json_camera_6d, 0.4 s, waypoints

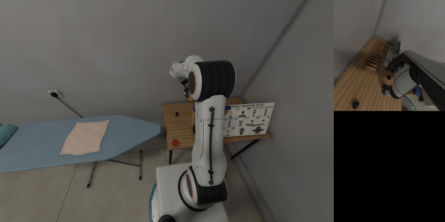R 201 -115 894, 1 56 83, 100 2 -2, 51, tips 22 29 177, 34 101 178, 9 101 178, -15 61 80, -31 59 72. Base. Camera 921, 0 -64 -77
{"arm": {"position": [0.201, -0.115, 0.894], "rotation": [0.033, -0.825, 0.564, 0.999, 0.025, -0.023], "gripper": 0.051, "thumb": [0.022, 0.029, 0.177], "index": [0.034, 0.101, 0.178], "middle": [0.009, 0.101, 0.178], "ring": [-0.015, 0.061, 0.080], "little": [-0.031, 0.059, 0.072]}, "base": [0.000, 0.000, 0.000]}

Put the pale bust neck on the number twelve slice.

{"arm": {"position": [0.215, -0.131, 0.795], "rotation": [0.051, -0.826, 0.561, 0.999, 0.035, -0.039], "gripper": 0.036, "thumb": [0.022, 0.040, 0.175], "index": [0.033, 0.094, 0.177], "middle": [0.009, 0.095, 0.176], "ring": [-0.015, 0.061, 0.080], "little": [-0.030, 0.059, 0.072]}, "base": [0.000, 0.000, 0.000]}
